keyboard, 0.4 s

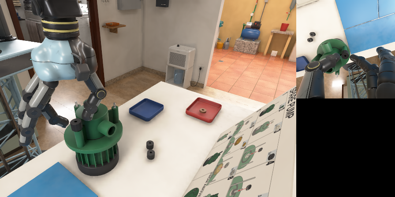R -162 253 344, -4 100 -3, -83 -5 -56, 29, tips 0 -29 176, 30 99 175, 0 23 178, -30 98 174. Base. Camera 467, 2 51 86, 100 -3 0

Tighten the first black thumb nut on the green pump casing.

> d1 f1 q38 thumb 0 2 0 index 0 21 -14 ring 0 21 -13
